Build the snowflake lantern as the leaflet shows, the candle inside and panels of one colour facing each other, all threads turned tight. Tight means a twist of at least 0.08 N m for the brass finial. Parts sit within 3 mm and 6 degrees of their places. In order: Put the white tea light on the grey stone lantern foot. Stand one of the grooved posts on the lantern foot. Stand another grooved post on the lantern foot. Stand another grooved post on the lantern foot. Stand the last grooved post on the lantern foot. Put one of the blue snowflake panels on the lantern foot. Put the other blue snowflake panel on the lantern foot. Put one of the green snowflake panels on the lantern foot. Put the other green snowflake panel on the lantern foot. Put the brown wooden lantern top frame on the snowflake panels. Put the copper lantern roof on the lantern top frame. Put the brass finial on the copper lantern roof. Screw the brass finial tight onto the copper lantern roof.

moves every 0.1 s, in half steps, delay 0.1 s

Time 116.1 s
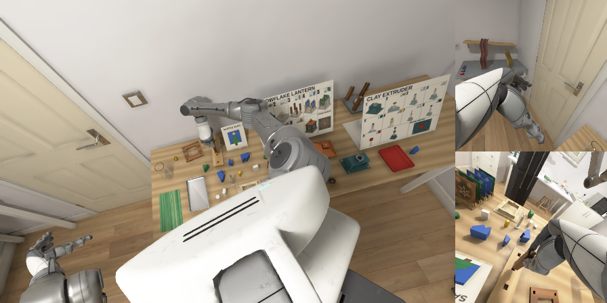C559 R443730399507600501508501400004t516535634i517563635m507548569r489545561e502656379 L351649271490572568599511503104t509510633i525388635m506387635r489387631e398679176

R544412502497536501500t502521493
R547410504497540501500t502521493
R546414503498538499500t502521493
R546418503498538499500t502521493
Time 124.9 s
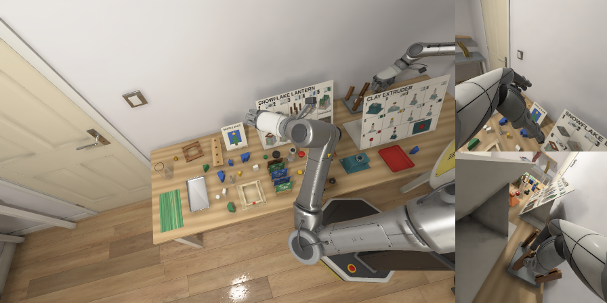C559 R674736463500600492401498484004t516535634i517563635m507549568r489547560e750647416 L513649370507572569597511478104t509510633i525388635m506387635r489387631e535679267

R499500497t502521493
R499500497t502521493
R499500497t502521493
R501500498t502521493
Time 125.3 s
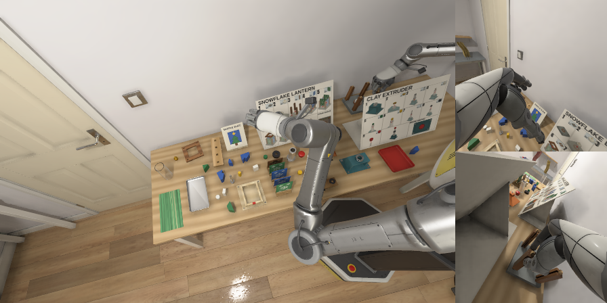C559 R674736463500600492401498484004t516535634i517563635m507549568r489547560e750648416 L513649370507572569597511478104t509510633i525388635m506387635r489387631e535679267

R501500498t502521492
R499500497t502521492
R499502497t502521492
Rt502521493
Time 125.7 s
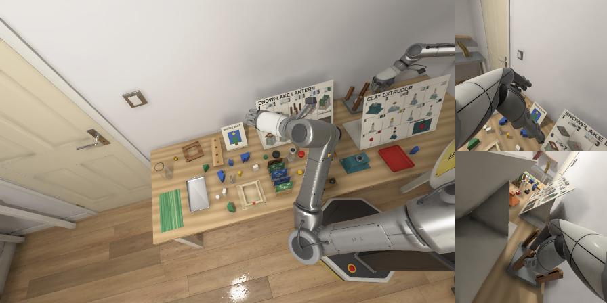C559 R674737463500600492401498484004t516535634i517563635m507549568r489547560e750648416 L513649370507572569597511478104t509510633i525388635m506387635r489387631e535679267

R501500498t502520493
Rt502521493
Rt502521493
Rt502521493
Rt502521493
Rt502521492
R499502497t502521492
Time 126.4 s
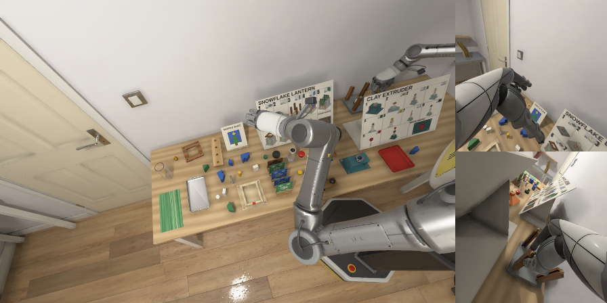C559 R674737463500600492401498484004t516535634i517563635m507549568r489547560e750649416 L513649370507572569597511478104t509510633i525388635m507387635r489387631e535679267

R499506497t501521493
R500510496t501521493
R500510496501500498500t501521493
R499506497t501521493
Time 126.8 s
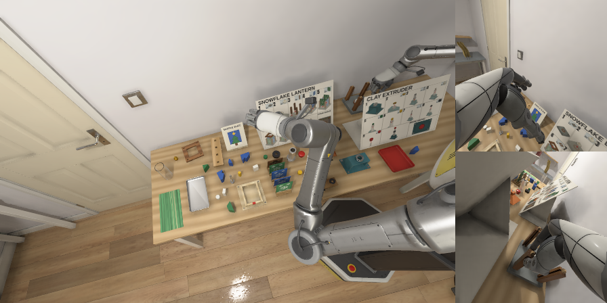C559 R674740463500600492401499484004t516535634i517563635m507549568r489547560e749650415 L513649370507572569597511478104t509510633i525388635m507387635r489387631e535679267

Rt501521492
R500500496t501521492
Rt501521493
Rt501521493
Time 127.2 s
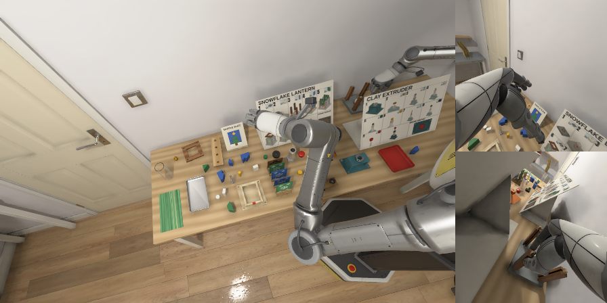C559 R674740463500600492401499484004t516535634i517563635m507549568r489547560e749650416 L513649370507572569597511478104t509510633i525388635m506387635r489387631e535679267

Rt501511497i502490497
Rt500501500i500500501
Rt500499500i500501500
hold
Rt500499500i500500499
Ri500501499
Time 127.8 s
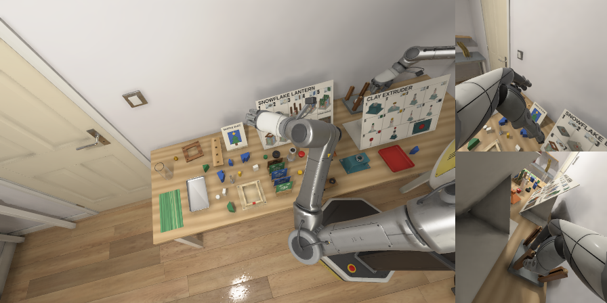C559 R674740463501600492401499484008t516533634i517565636m507549568r489547560e749650415 L513649370507572569597511478104t509510633i525388635m506387635r489387631e535679267

Rt499496499i499505499m500500501
Rt499492500i499510500m500501504r500498505
Rt499494500i499508500m500498507
Rt500498500i500504500m500499504r500499506
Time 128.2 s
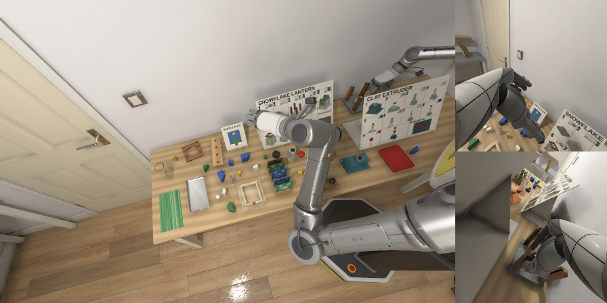C559 R674740463501600492401499484016t515528634i516572635m507549570r489546563e749650415 L513649370507572569597511478104t509510633i525388635m507387635r489387631e535679267

Rt500501500m500497505r500499506
Ri500499500m500498504r500499505
Rm500499504r500499504
Rr500499502
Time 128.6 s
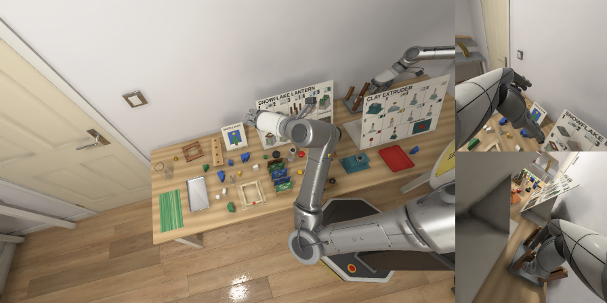C559 R674740463501600492401499484016t515528634i516574635m507545578r489544571e749650415 L513649370507572569597511478104t509510633i525388635m506387635r489387631e535679267

Rm500501502
R501486498
R500464500
R499440497m499501501
R501424498e521444511
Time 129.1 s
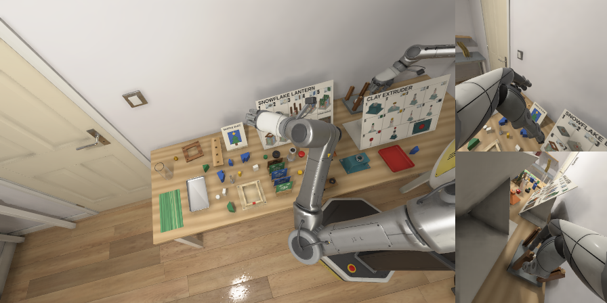C559 R674737463501600492401499484016t515528634i516574635m507546579r489543571e750648416 L513649370507572569597511478104t509510633i525388635m507387635r489387631e535679267

R503414495
R502404492
R500398491
R501396489
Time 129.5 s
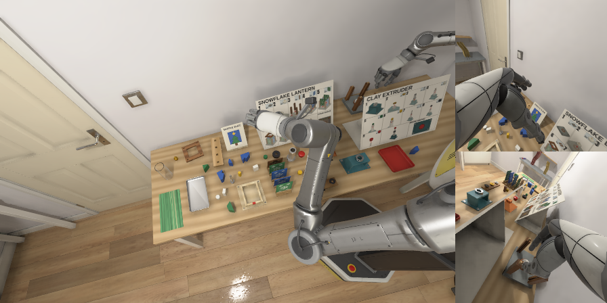C559 R674717463501600493401500484016t515528634i516574635m506547580r489543571e756631417 L513649370507572569597511478104t509510633i525388635m506387635r489387631e535679267

R501398489
R503404490
R502418492e505434503
R502436492
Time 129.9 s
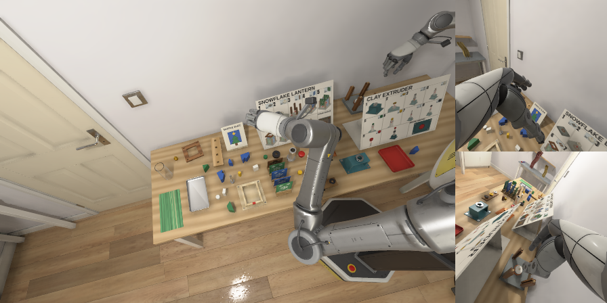C559 R674698461501600493401500484016t515528634i516574635m506547580r489543571e759618417 L513649370507572569597511478104t509510633i525388635m506387635r489387631e535679267

R500460496
hold
R501494498
R502498496
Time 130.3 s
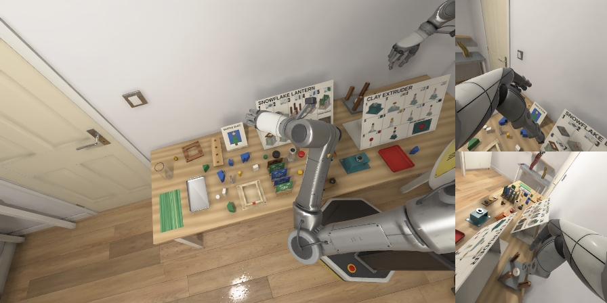C559 R674689461501600493401499484016t515528634i516574635m506547580r489543571e760610417 L513649370507572569597511478104t509510633i525388635m506387635r489387631e535679267

hold
B499504500
B497516500
B495532500
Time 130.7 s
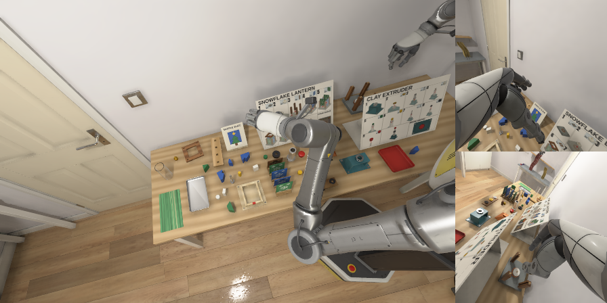C559 R674690460500600492401499484016t515528634i516574635m506547580r489543571e760610417 L513649370507572569597511478104t509510633i525388635m506387635r489387631e535679266

B493544499
B492549499
B492547500
B493537500
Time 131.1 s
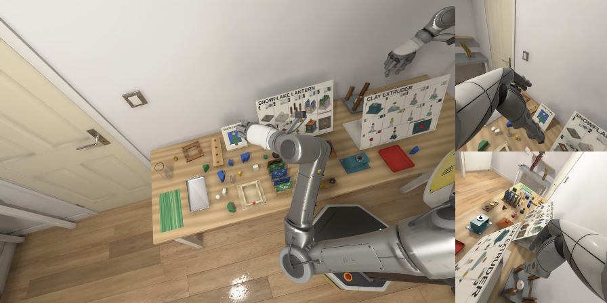C559 R664689446501600492401499484016t515528634i516574635m506547580r489543571e750609403 L502649356507572569597511478104t509510633i525388635m506387635r489387631e524679252

B496521500
hold
hold
hold
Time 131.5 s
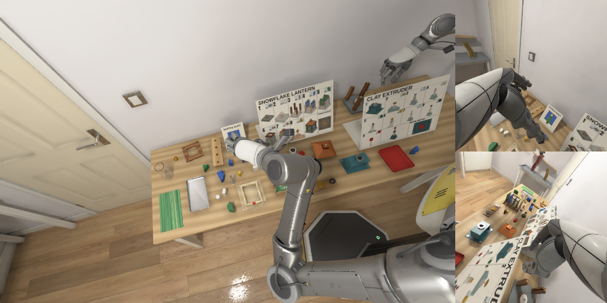C559 R658689438501600493401500484016t515528634i516574635m506547580r489543571e743610395 L496649348507572569597511478104t509510633i525388635m506387635r489387631e518679246

hold
hold
hold
hold
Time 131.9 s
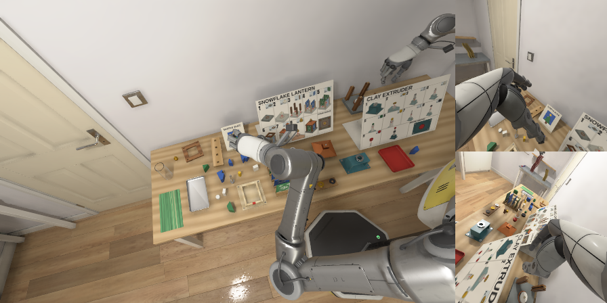C559 R658689438501600492401499484016t515528634i516574635m506547580r489543571e743610395 L496649348507572569597511478104t509510633i525388635m506387635r489387631e518679245

hold
hold
hold
R477496479502492501500t500501500
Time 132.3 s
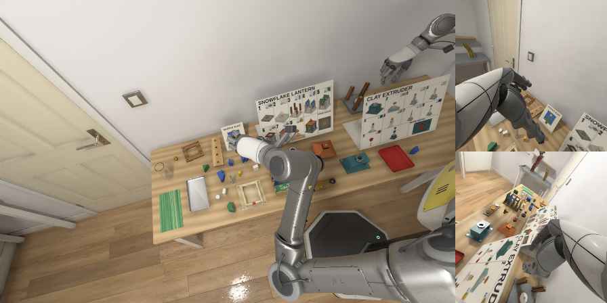C559 R658690439501600492401499484016t515528634i516574635m506547580r489543571e743610395 L496649349507572569597511478104t509510633i525388635m507387635r489387631e518679245

R450494461502482501500t501504500i500496500
R427492450502474501500
R414494444504470502500t501504500i500496500
R405496439504466502500t500503500i500496500
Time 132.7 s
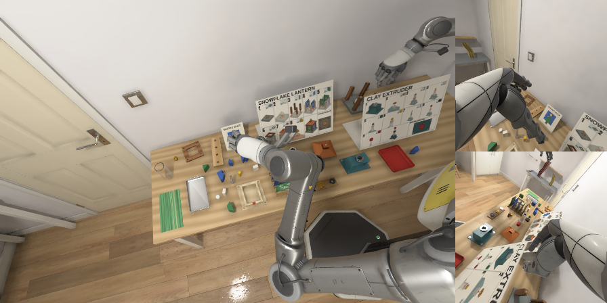C559 R646689431501600494405499470011t515531634i517571635m506547580r489543571e738617400 L496649348507572569597511478104t509510633i525388635m507387635r489387631e518679245

R404498436503464504500t500503500i500496500
R405500435503466504500t500503500i500495500m500500501
R404502434503466504500t500501500i500498500
R404506434503466504500t500507498i501492497m500500499r500500498
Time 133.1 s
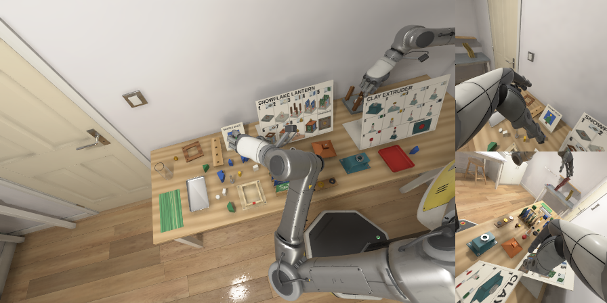C559 R629689420501600496414499449006t516534634i517567635m506547580r489543571e729628406 L496649349507572569597511478104t509510633i525388635m507387635r489387631e518679245

R404510434503466504500t500501500i500499500m500501500r500501500
R406512437503466504500t500503499i500496499r500500499
R406514437503466504500t500507498i501492498m500500497r500500498
R406516437503466504500t500498501i500502501m500500501r500500501
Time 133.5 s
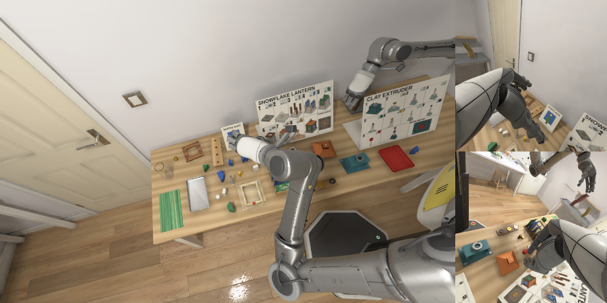C559 R605692405500600498432499427001t517538633i517562634m506547580r489544570e703646415 L496649348507572569597511478104t509510633i525388635m506387635r489387631e518679245

R407520435502466505500t499499501i499502501m500500501r500500501
R408522438502466505500t499495502i499507502m500500502r500500502
R409526436503466504500
R410528439503468504500
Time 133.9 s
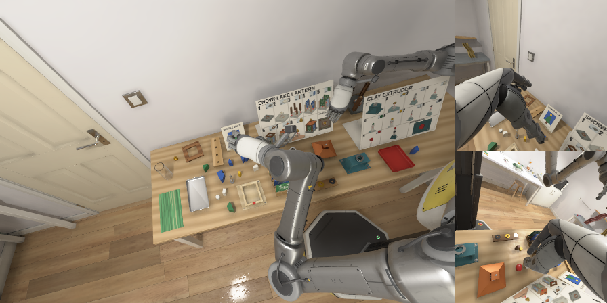C559 R588697394498600499450498413001t516538634i517563635m507547580r489544571e685653416 L496649348507572569597511478104t509510633i525388635m506387635r489387631e518679245

R410530439502468505500
R412532440502468505500
R412534440503468504500
R412536440503468504500
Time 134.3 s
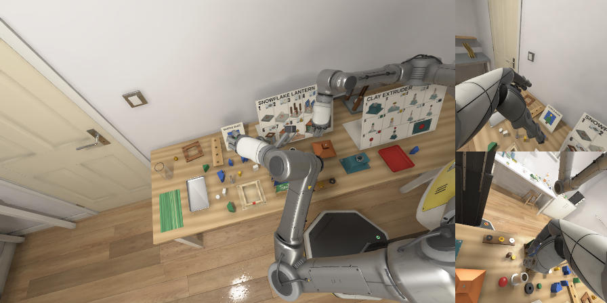C559 R565705379496600499476499403003t516536634i517565635m507547580r489544571e653660412 L496649348507572569597511478104t509510633i525388635m507387635r489387631e518679245

R413540441502468505500
R415542442502468505500
R416544444502468505500
R420544446502470505500
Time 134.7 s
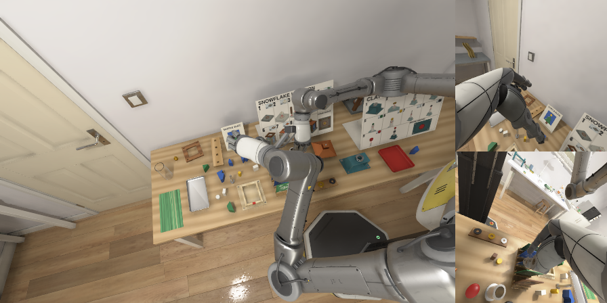C559 R548713369495600499497499400003t516536634i517565635m507547580r489544571e634661405 L496649348507572569597511478104t509510633i525388635m506387635r489387631e518679245

R425540449502472505500
R440532459502478505500
R458522472501484503500
R482510487501492503500
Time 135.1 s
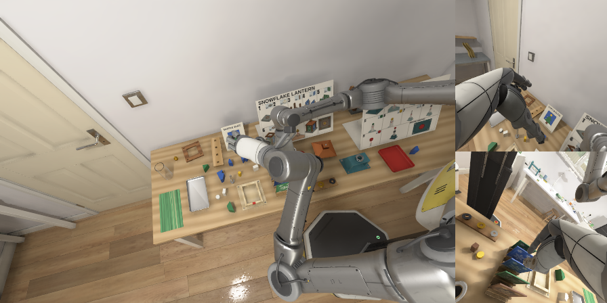C559 R532722358493600498518499402003t516536634i517565635m507547580r489544571e613660391 L496649348507572569597511478104t509510633i525388635m506387635r489387631e518679245

R497502496
hold
hold
hold
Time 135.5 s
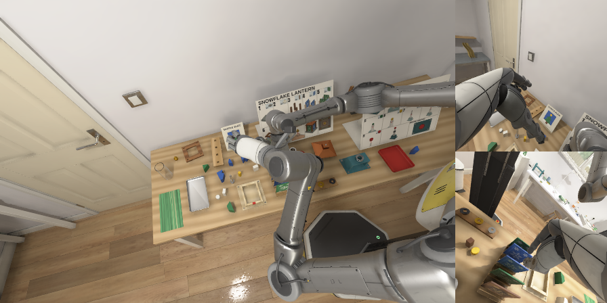C559 R529723356492600498521500402003t516536634i517565635m507547580r489544571e609659388 L496649348507572569597511478104t509510633i525388635m506387635r489387631e518679245

hold
hold
R504498502
hold
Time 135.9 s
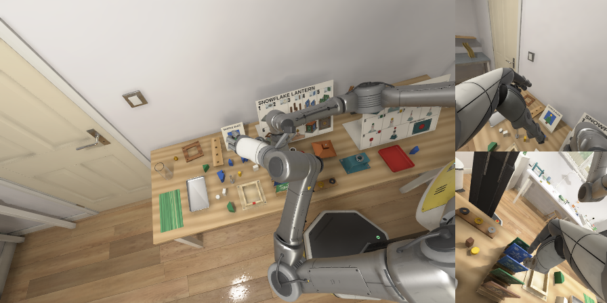C559 R529723356492600498521500402003t516536634i517565635m507547580r489544571e609659388 L496649348507572569597511478104t509510633i525388635m506387635r489387631e518679245

hold
hold
hold
R501518498
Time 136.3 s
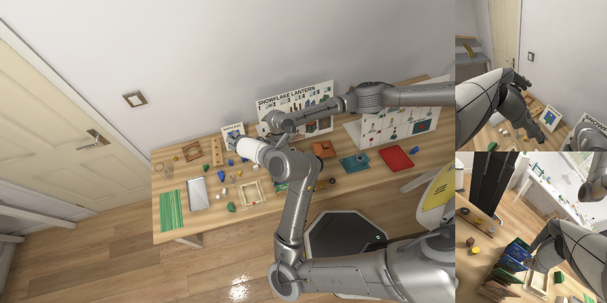C559 R529723356492600498521500402003t516536634i517565635m507547580r489544571e609659388 L496649348507572569597511478104t509510633i525388635m506387635r489387631e518679245

R499542497
R499556497
R498560499
R500550500
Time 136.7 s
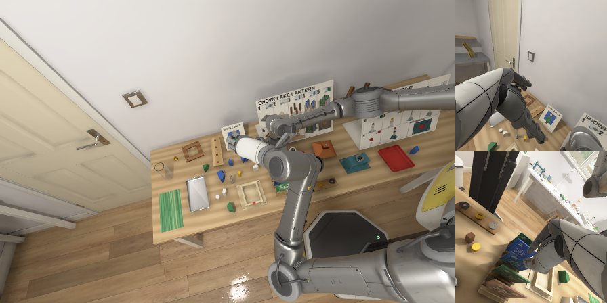C559 R528733356492600498521500402003t516536634i517565635m507547580r489544571e608661384 L496649348507572569597511478104t509510633i525388635m507387635r489387631e518679245

R503534499501500503500
R504516500
R503504499
hold
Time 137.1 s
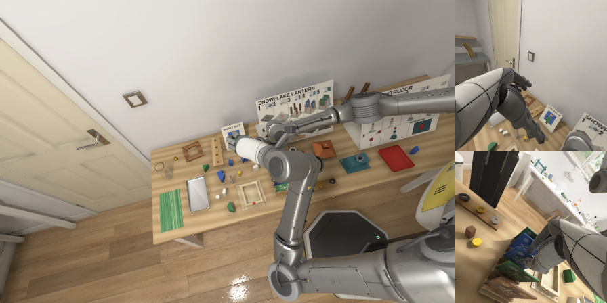C559 R528740356491600498521500402003t516536634i517565635m507547580r489544571e606663380 L496649348507572569597511478104t509510633i525388635m507387635r489387631e518679245

Rt500502500i500499500
Rt501505500i500496500
Rt501505500i500496500
Rt501505500i501495500
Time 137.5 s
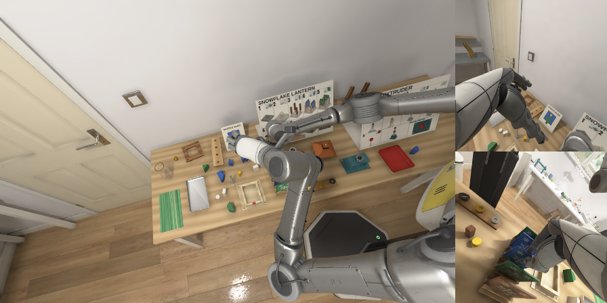C559 R527740356491600498521500402000t517539634i517563636m507547580r489544571e606663379 L496649348507572569597511478104t509510633i525388635m506387635r489387631e518679245

Rt501504500i501495500
Rt501504500i501495500
Rt500504498i500495498
Rt502516494i503484493m500500497r500500497
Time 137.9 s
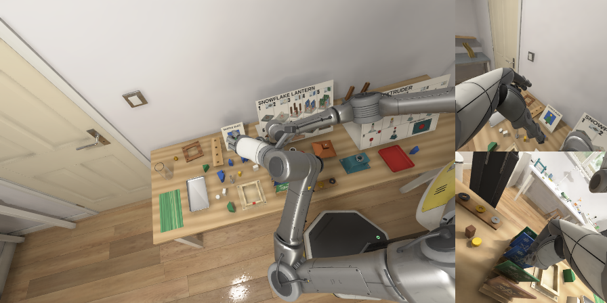C559 R527739356491600498521500402000t517542635i518559636m507547580r489544571e606663380 L496649348507572569597511478104t509510633i525388635m506387635r489387631e518679245

Rt503527488i505475487
Rt503530486i505472485m500500496r500500497
Rt504529486i505472485m500500497r500500497
Rt503529486m500500497r500500497
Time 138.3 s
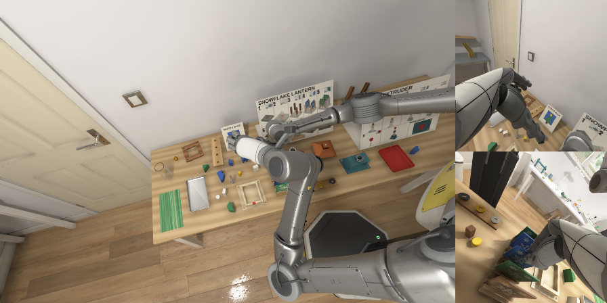C559 R527740356491600498521500402000t518544634i518557635m507547576r489544568e606663380 L496649348507572569597511478104t509510633i525388635m507387635r489387631e518679245

Rt503529486m500500497r500500497
Rt503529486m500500497r500500497
Rt503529486m500500497r500501497
Rt503529486m500500497r500501497
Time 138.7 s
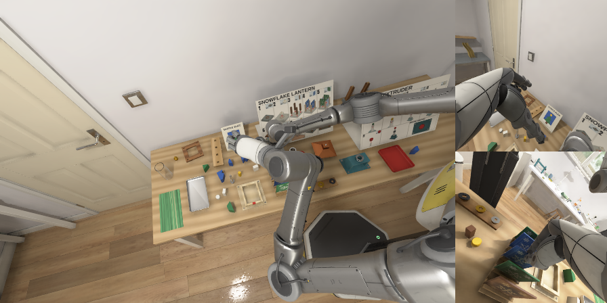C559 R528740356491600498521500402000t518544634i518557635m507548572r489544564e606663379 L496649348507572569597511478104t509510633i525388635m506387635r489387631e518679245

Rt503529486m500500497
R504496500t503529486m500500497r500501498
R506496501t503529486m500501497
Rt503529486r500501499
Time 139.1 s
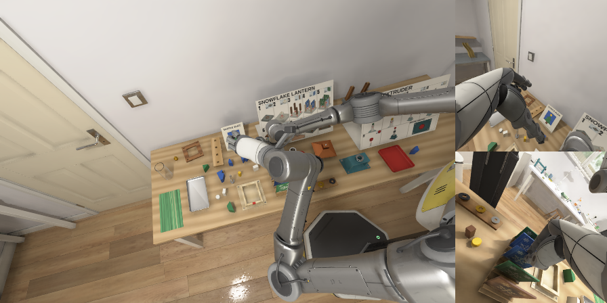C559 R528739356491600498521500402000t518544634i518557635m507548569r489545561e606663380 L496649348507572569597511478104t509510633i525388635m507387635r489387631e518679245

Rt503529486r500501499
Rt503529486
Rt503529486
R503488499t503529486
R503472499t503529486
R504450500t503529486
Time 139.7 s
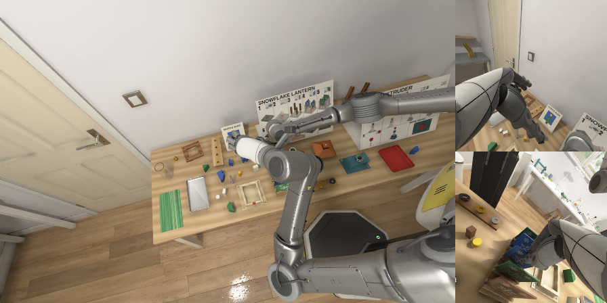C559 R528739356491600498521500402000t518544634i518557635m507549568r489546560e606663380 L496649348507572569597511478104t509510633i525388635m506387635r489387631e518679245

R504432500t503529486
R504418500t503529486e501470534
R503410499t503529486
R503416499t503529486
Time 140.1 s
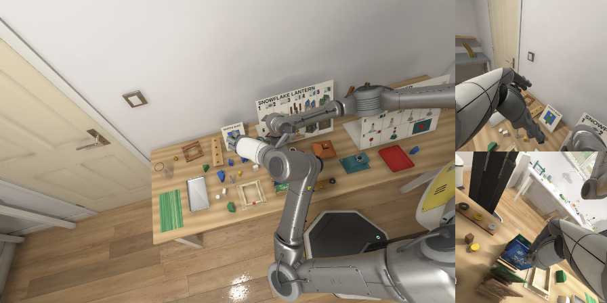C559 R528725356491600499521501402000t518544634i518557635m507549568r489546560e609660387 L496649348507572569597511478104t509510633i525388635m506387635r489387631e518679245

R503434499t503529486
R504460500t503529486
Rt503529486
R503496499t503529486
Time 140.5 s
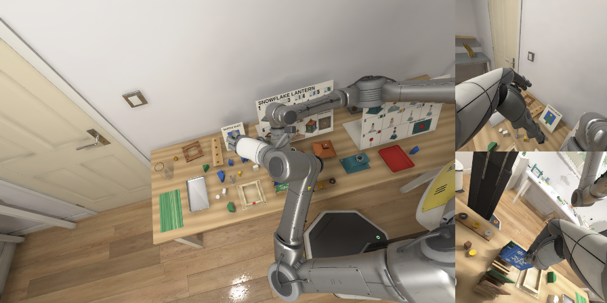C559 R528712356491600499521501402000t518544634i518557635m507549568r489546560e609655392 L496649348507572569597511478104t509510633i525388635m506387635r489387631e518679245

R503498499t503529486
Rt503529486
R503484499t503529486
R503460499t503529486
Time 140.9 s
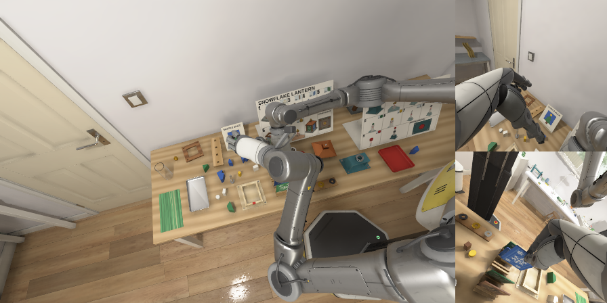C559 R528711356491600498521500402000t518544634i518557635m507549568r489546560e609655392 L496649348507572569597511478104t509510633i525388635m507387635r489387631e518679245

R505432503t503529486
R513408506500502500500t503529486
R521400515500506500500t503529486
R538402528498510499500t503529486
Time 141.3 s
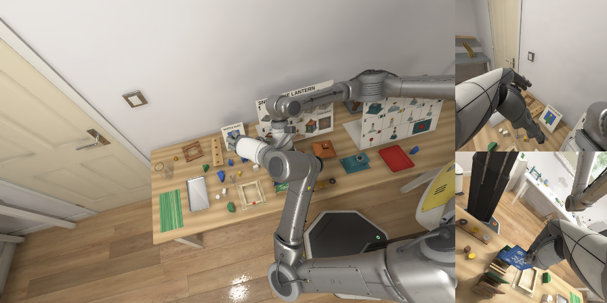C559 R528698357491600499521501402000t518544634i518557635m507549568r489546560e610650396 L496649348507572569597511478104t509510633i525388635m506387635r489387631e518679245

R554414540498516499500t503529486
R566426551498520499500t503529486e563476558
R574440557499522497500t503529486
R580452560499524497500t503529486
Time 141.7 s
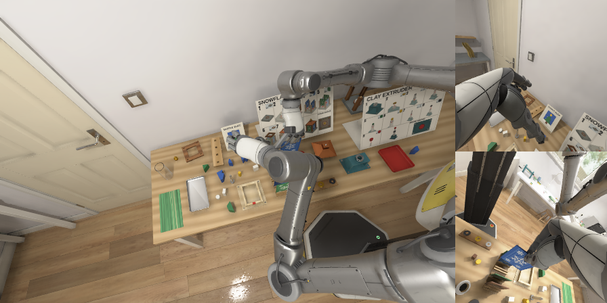C559 R540678366490600500508501400000t518544634i518557635m507549568r489546560e625644410 L496649348507572569597511478104t509510633i525388635m506387635r489387631e518679245

R582460564498526499500t503529486
R585466567498526499500t503529486
R587474568499526497500t503529486
R587480568499526497500t503529486
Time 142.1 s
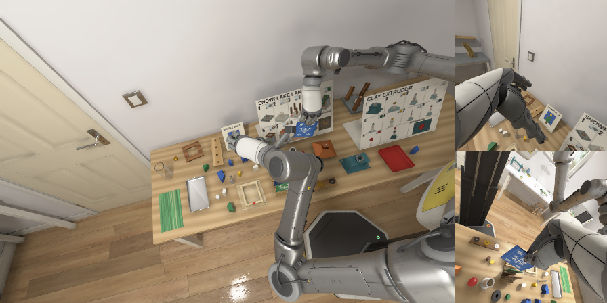C559 R555671378490599501491500400000t518544634i518557635m507549568r489546560e641643418 L496649348507572569597511478104t509510633i525388635m506387635r489387631e518679245

R588482569498526499500t503529486
R588486569498526499500t503529486
R588490569499526497500t503529486
R587492568501528498500t503529486
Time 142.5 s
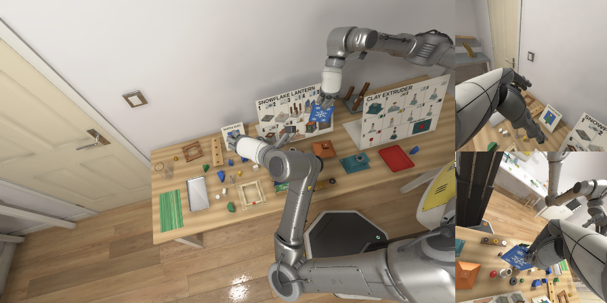C559 R573667393490600502472500404000t518544634i518557635m507549568r489546560e664641423 L496649348507572569597511478104t509510633i525388635m507387635r489387631e518679245

R587492568501528498500t503529486
R587494568499526497500t503529486
R587496568498526499500t503529486
R586498565500526500500t503529486
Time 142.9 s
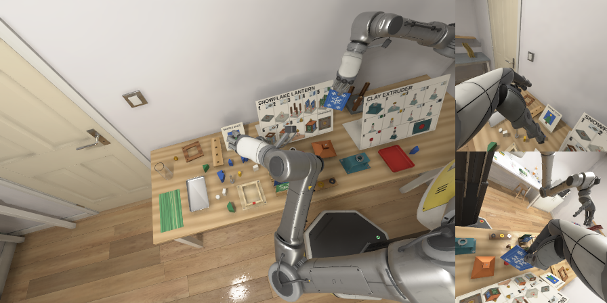C559 R594665410492600504451500413000t518544634i518557635m507549568r489546560e693635422 L496649348507572569597511478104t509510633i525388635m506387635r489387631e518679245

R585500567501526498500t503529486
R586500565501526498500t503529486
R585500567501528498500t503529486
R585500567501528498500t502529486
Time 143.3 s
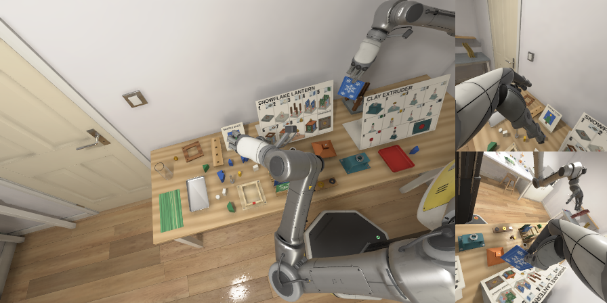C559 R612666425493600506435499424000t518544634i518557635m507549568r489546560e713628416 L496649348507572569597511478104t509510633i525388635m506387635r489387631e518679245

R584502565501526498500t502529486
R584502565501526498500t502529486
R586504565501526498500t502529486e549460473
R586504565501526498500t502529486
